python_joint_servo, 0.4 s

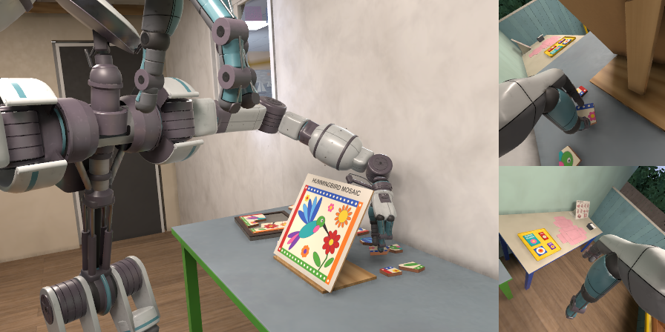R joints 107 54 -56 113 -107 101 -129, 649 -243 546, 0 0 -100, 100 0 0, 119, tips 21 -14 152, 30 130 154, 6 130 155. L joints 106 99 -118 88 135 -54 -79, 420 680 58, -7 -9 -99, -69 72 -1, 19, tips 21 -30 154, 23 -83 155, 9 -55 79. Torso joints 531. Base. Camera 969 -515 538, -66 73 -16, 75 66 -6
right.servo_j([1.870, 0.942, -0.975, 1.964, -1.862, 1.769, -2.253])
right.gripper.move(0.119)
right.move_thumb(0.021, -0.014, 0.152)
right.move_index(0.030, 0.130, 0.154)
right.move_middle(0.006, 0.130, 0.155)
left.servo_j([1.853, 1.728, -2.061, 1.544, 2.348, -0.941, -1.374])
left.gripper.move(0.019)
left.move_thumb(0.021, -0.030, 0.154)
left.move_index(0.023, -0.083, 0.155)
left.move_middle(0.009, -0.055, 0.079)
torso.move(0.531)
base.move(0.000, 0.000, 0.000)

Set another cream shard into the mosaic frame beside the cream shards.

right.servo_j([1.878, 0.942, -0.971, 1.968, -1.859, 1.775, -2.251])
left.servo_j([1.848, 1.870, -1.975, 1.614, 2.274, -0.930, -1.212])
left.gripper.move(0.003)
left.move_thumb(0.022, -0.051, 0.149)
left.move_index(0.026, -0.061, 0.150)
torso.move(0.529)
